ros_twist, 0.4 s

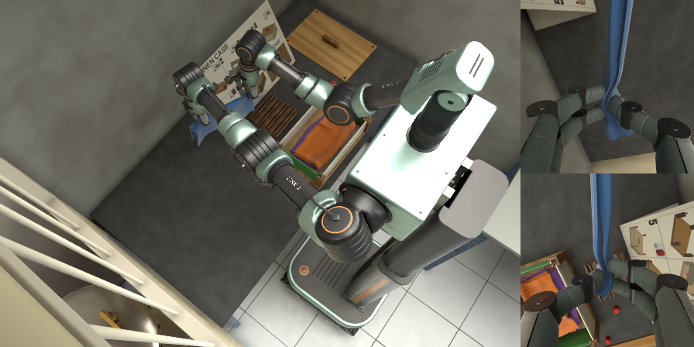R 606 -95 1098, 6 10 -99, 95 -32 2, 2, tips 0 -10 143, 12 9 145, -12 11 144. L 668 72 1098, 2 0 -100, -95 31 -2, 1, tips 0 9 143, 12 -9 145, -12 -9 144. Base. Camera 54 500 2368, 25 -28 -93, -79 -61 -2

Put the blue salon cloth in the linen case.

right_twist: {linear: {x: 0.005, y: 0.016, z: -0.002}, angular: {x: -0.01, y: 0.00, z: 0.00}}
right_gripper: {position: 0.000}
right_thumb: {thumb_x: 0.000, thumb_y: 0.000, thumb_z: 0.000}
right_index: {index_x: 0.000, index_y: 0.000, index_z: 0.000}
right_middle: {middle_x: 0.000, middle_y: 0.000, middle_z: 0.000}
left_twist: {linear: {x: 0.005, y: 0.016, z: -0.004}, angular: {x: -0.01, y: 0.00, z: 0.00}}
left_gripper: {position: 0.000}
left_thumb: {thumb_x: 0.000, thumb_y: 0.000, thumb_z: 0.000}
left_index: {index_x: 0.000, index_y: 0.000, index_z: 0.000}
left_middle: {middle_x: 0.000, middle_y: 0.000, middle_z: 0.000}
cmd_vel: {linear: {x: -0.002, y: -0.079}, angular: {z: -0.008}}
